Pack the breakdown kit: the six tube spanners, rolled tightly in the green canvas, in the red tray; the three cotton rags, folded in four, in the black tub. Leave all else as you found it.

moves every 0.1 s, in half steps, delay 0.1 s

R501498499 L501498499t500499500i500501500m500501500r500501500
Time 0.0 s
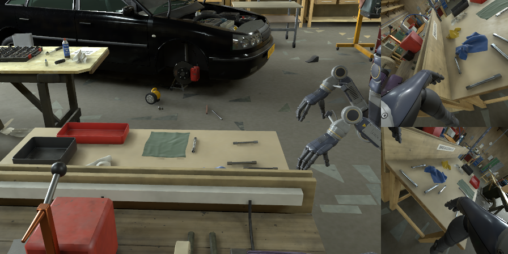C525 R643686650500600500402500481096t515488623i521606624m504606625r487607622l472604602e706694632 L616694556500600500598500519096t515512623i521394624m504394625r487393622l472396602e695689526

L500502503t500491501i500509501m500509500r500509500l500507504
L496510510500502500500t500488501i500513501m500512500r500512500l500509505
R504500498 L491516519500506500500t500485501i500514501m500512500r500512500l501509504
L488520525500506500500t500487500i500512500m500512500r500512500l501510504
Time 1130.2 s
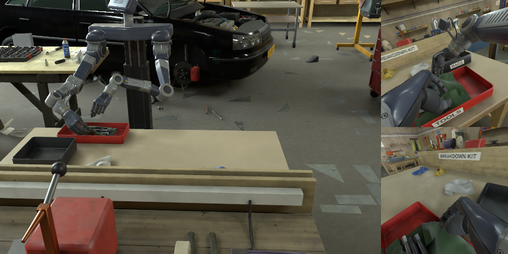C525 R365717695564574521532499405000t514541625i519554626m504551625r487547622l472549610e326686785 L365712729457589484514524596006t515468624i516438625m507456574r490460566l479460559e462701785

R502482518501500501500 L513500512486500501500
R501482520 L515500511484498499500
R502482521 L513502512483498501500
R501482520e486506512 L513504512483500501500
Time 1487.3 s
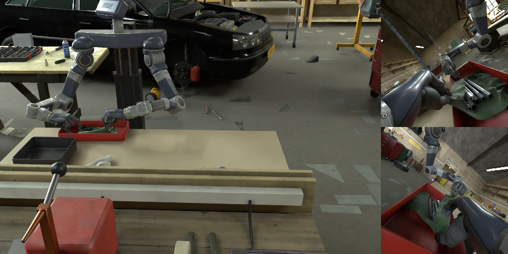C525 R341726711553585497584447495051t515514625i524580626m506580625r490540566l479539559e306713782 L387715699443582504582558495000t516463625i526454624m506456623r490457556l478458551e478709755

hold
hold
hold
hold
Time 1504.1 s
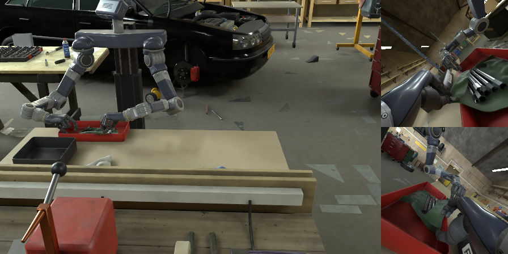C525 R339724703550586500586450500040t515519625i524574626m506575625r490540567l479539559e300707773 L386718690443580482582557495000t516462625i526454624m506456623r490457556l478458551e476712757

hold
hold
hold
hold
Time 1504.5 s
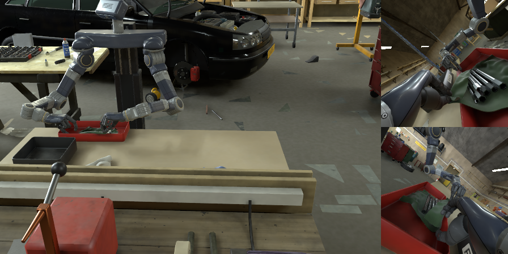C525 R339724703550586500586450500040t515519625i524574626m506575625r490540567l479539559e300707773 L386718690443580482582557495000t516462625i526454624m506456623r490457556l478458551e476712757

hold
R503502503
R504506504500502500500
R506508505500504497500
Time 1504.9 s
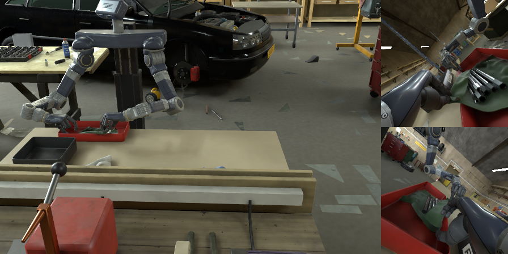C525 R339725703550586499586450499040t515519625i524574626m506575625r490540567l479539559e301707773 L386718690443580482582557495000t516462625i526454624m506456623r490457556l478458551e476712757

R507508507
R507508507500502497500
R507508507500504497500
R507508507500504497500e502504510
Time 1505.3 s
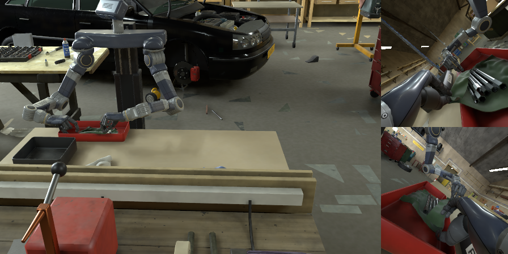C525 R340727704552585498585448497040t515519625i524574626m506575625r490540567l479539559e303709776 L386718690443580482582557495000t516462625i526454624m506456623r490457556l478458551e476712757

R509506505501502496500
R510504504500502494500
R511504502498502493500
R511502502500502492500
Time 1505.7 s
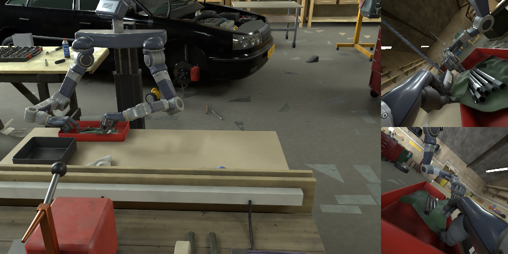C525 R342728705556583497583444496040t515519625i524574626m506575625r490540567l479539559e304710777 L386718690443580482582557495000t516462625i526454624m506456623r490457556l478458551e476712757

R513500501500502492500
R513498501498502493500
R511498502500500494500
R511498502500500494500
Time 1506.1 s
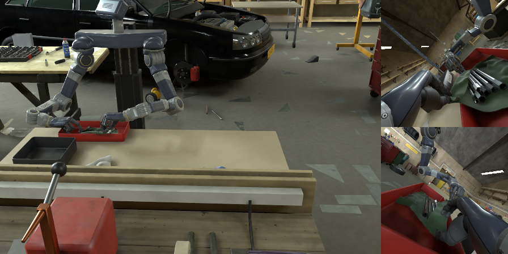C525 R345728704560580496579439495040t515519625i524574626m506575625r490540567l479539559e306712778 L386718690443580482582557495000t516462625i526454624m506456623r490457556l478458551e476712757

R511500502
R509500502500500497500
R506500503500500497500
R504498501
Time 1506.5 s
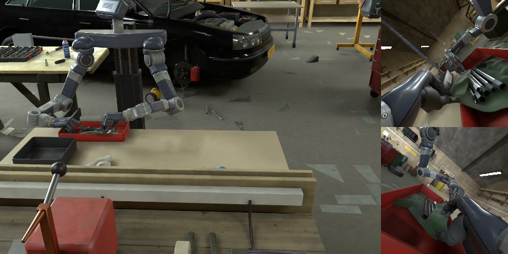C525 R347728705563578496578437495040t515519625i524574626m506575625r490540567l479539559e307712778 L386718690443580482582557495000t516462625i526454624m506456623r490457556l478458551e476712757

hold
hold
hold
hold
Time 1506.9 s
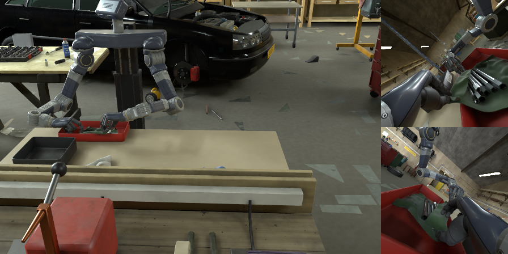C525 R347728704563578496578437495040t515519625i524574626m506575625r490540567l479539559e307712778 L386718690443580482582557495000t516462625i526454624m506456623r490457556l478458551e476712757

hold
hold
hold
hold
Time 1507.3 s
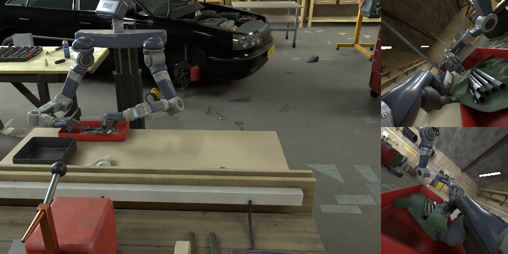C525 R347728704563578496578437495040t515519625i524574626m506575625r490540567l479539559e307712778 L386718690443580482582557495000t516462625i526454624m506456623r490457556l478458551e476712757

hold
hold
hold
hold
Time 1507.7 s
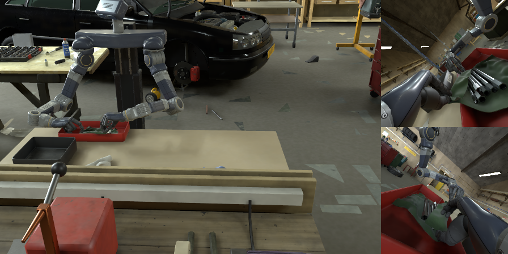C525 R347728704563578496578437495040t515519625i524574626m506575625r490540567l479539559e307712778 L386718690443580482582557495000t516462625i526454624m506456623r490457556l478458551e476712757

hold
hold
hold
hold
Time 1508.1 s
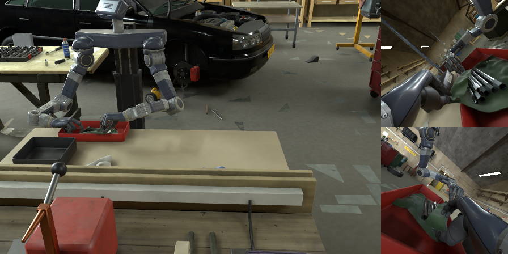C525 R347728704563578496578437495040t515519625i524574626m506575625r490540567l479539559e307712778 L386718690443580482582557495000t516462625i526454624m506456623r490457556l478458551e476712757

hold
hold
hold
hold
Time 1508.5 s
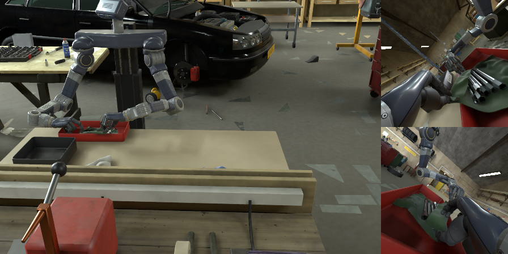C525 R347728704563578496578437495040t515519625i524574626m506575625r490540567l479539559e307712778 L386718690443580482582557495000t516462625i526454624m506456623r490457556l478458551e476712757

hold
hold
hold
hold
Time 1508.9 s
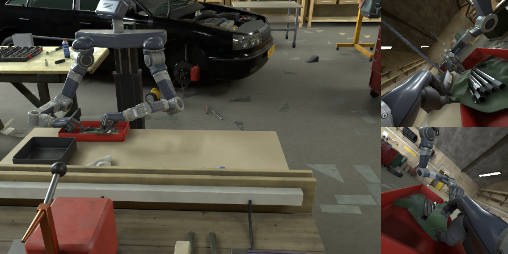C525 R347728704563578496578437495040t515519625i524574626m506575625r490540567l479539559e307712778 L386718690443580482582557495000t516462625i526454624m506456623r490457556l478458551e476712757

hold
hold
hold
hold
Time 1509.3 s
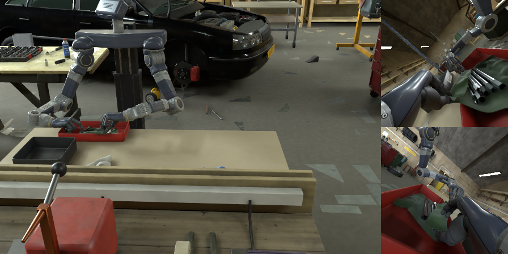C525 R347728704563578496578437495040t515519625i524574626m506575625r490540567l479539559e307712778 L386718690443580482582557495000t516462625i526454624m506456623r490457556l478458551e476712757

hold
hold
hold
hold
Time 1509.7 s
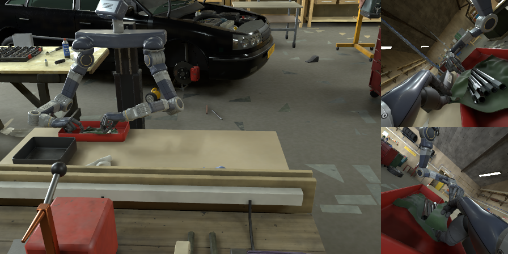C525 R347728704563578496578437495040t515519625i524574626m506575625r490540567l479539559e307712778 L386718690443580482582557495000t516462625i526454624m506456623r490457556l478458551e476712757

hold
hold
hold
hold
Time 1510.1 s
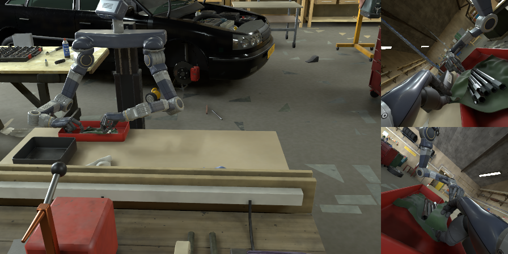C525 R347728704563578496578437495040t515519625i524574626m506575625r490540567l479539559e307712778 L386718690443580482582557495000t516462625i526454624m506456623r490457556l478458551e476712757

hold
hold
hold
hold
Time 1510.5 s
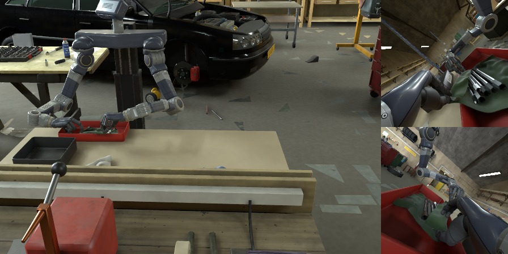C525 R347728704563578496578437495040t515519625i524574626m506575625r490540567l479539559e307712778 L386718690443580482582557495000t516462625i526454624m506456623r490457556l478458551e476712757

hold
hold
R497500503
R494502503499500501500
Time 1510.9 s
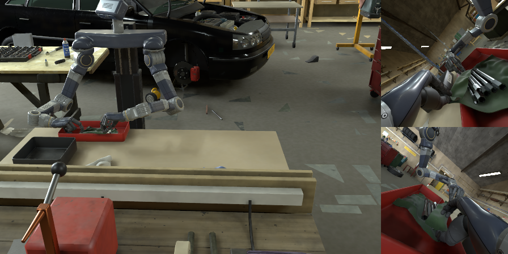C525 R347728705563578496578437495040t515519625i524574626m506575625r490540567l479539559e307712778 L386718690443580482582557495000t516462625i526454624m506456623r490457556l478458551e476712757

R493502505
R494502503500498503500
R497502503
hold
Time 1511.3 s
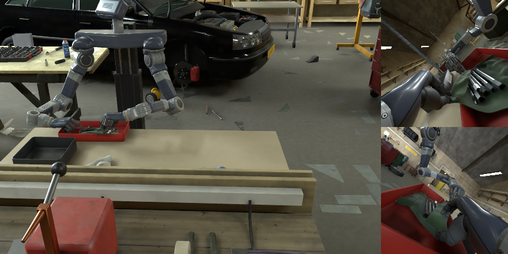C525 R345729705562579496579438496040t515519625i524574626m506575625r490540567l479539559e306712778 L386718690443580482582557495000t516462625i526454624m506456623r490457556l478458551e476712757

hold
hold
hold
hold
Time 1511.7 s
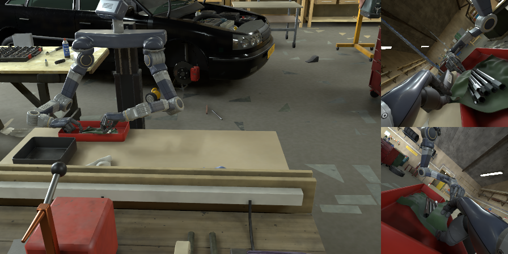C525 R345729705562579496579438496040t515519625i524574626m506575625r490540567l479539559e307712778 L386718690443580482582557495000t516462625i526454624m506456623r490457556l478458551e476712757

hold
hold
hold
R500498506
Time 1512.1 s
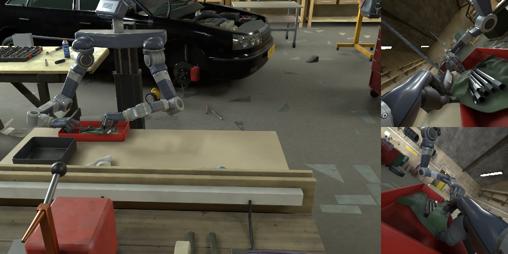C525 R345729705562579496579438496040t515519625i524574626m506575625r490540567l479539559e307712778 L386718690443580482582557495000t516462625i526453624m506456623r490457556l478458551e476712757

R502498510
R502498515
R504498520500502500500
R502498518
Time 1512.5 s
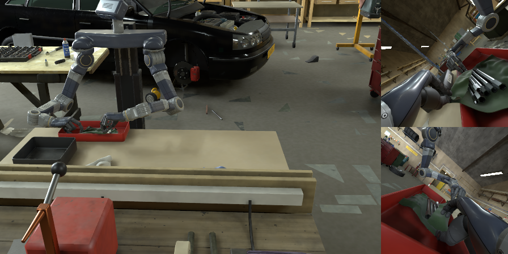C525 R346729708561579496579438495040t515519625i524574626m506575625r490540567l479539559e308714781 L386718690443580482582557495000t516462625i526453624m506456624r490457556l478458551e476712757

R502498515
R502500513
R502500510
hold
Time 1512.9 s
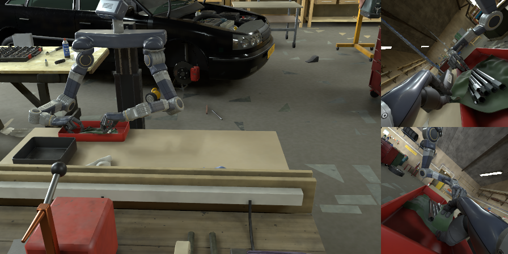C525 R346729710561579496579438495040t515519625i524574626m506575625r490540567l479539559e310715783 L386718690443580482582557495000t516462625i526453624m506456624r490457556l478458551e476712757

hold
hold
hold
hold
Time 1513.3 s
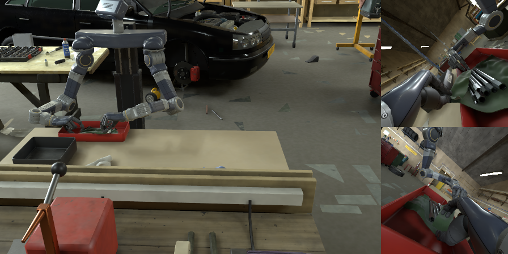C525 R346729710562579496579438495040t515519625i524574626m506575625r490540567l479539559e310715783 L386718690443580482582557495000t516462625i526453625m506456624r490457556l478458551e476712757

hold
hold
hold
hold
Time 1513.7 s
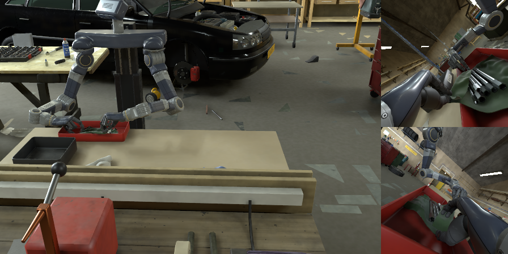C525 R346729710562579496579438495040t515519625i524574626m506575625r490540567l479539559e310715783 L386718690443580482582557495000t516462625i526453625m506456624r490457556l478458551e476712757

hold
R502498504
R503500506500500503500
R506500505500500506500
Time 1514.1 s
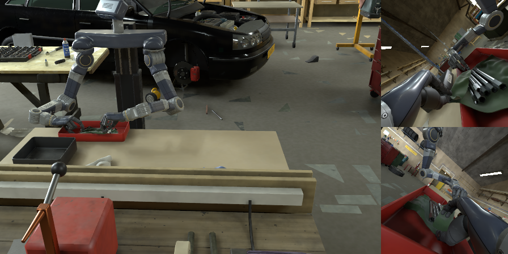C525 R346729711561579496579439495040t515519625i524574626m506575625r490540567l479539559e310715783 L386718690443580482582557495000t516462625i526453624m506456624r490457556l478458551e476712757

R506500505502500507500
R505500507502498507500
R505500507500498506500
R503500506499500504500
